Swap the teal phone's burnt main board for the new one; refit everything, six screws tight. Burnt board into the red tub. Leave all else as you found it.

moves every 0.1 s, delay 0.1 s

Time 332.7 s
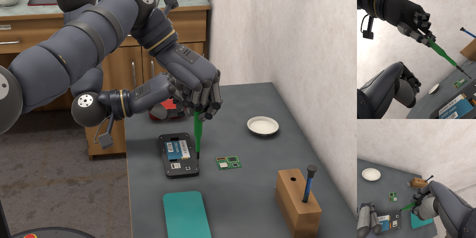C534 R512616430504600498591496459007t515534624i524554626m507557625r490543556l478542551e443574373 L512632458585549518449586507000t521456580i518452625m506457574r490460567l478461560e443593521

hold
R498501500
R497502500
R498502500
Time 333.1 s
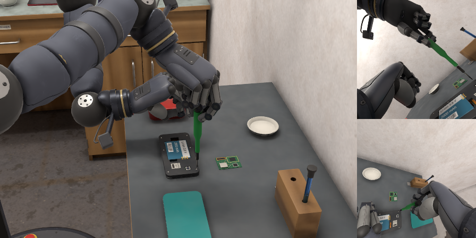C534 R512616430504600498591496459007t515534624i524554626m507557625r490543556l478542551e442574373 L512632458585549518449586507000t521456580i518452625m506457574r490460567l478461560e443593521

R500502500
hold
hold
hold
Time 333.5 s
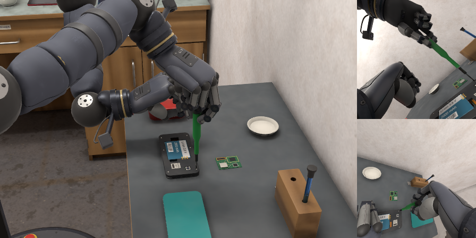C534 R512617430504600498591496459007t515534624i524554626m507557625r490543556l478542551e442574373 L512632458585549518449586507000t521456580i518452625m506457574r490460567l478461560e443593522

R499498500
R500497500
hold
R500500500
R500501500t503514496i498491497
